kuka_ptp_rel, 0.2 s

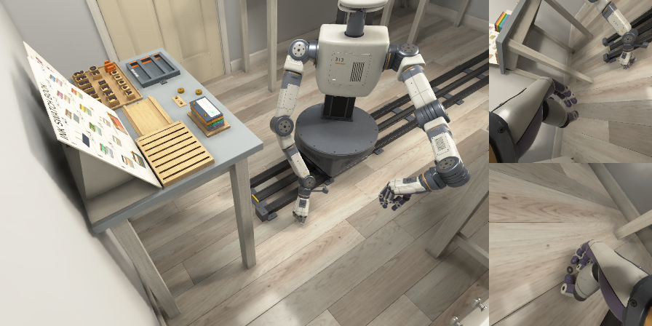R joints 39 11 -116 46 -3 -38 122, 479 -116 -4, 0 0 -100, 100 -8 0, 13, tips 17 27 106, 17 67 108, 6 43 74, -10 40 66, -22 39 60. L joints 79 15 -38 27 87 -90 -102, 731 169 538, 27 -17 -95, 23 97 -11, 13, tips 15 -33 125, 24 -60 125, 7 -61 126, -10 -40 66, -21 -39 60. Torso joints 225. Base. Camera 1471 -110 1467, -66 -20 -72, -23 97 -6

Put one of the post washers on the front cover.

R: PTP_REL {A1 -0.06, A2 -0.10, A3 -0.01, A4 -0.23, A5 -0.02, A6 0.12, A7 0.04}
R: GRIP(12.9)
L: GRIP(13.6)
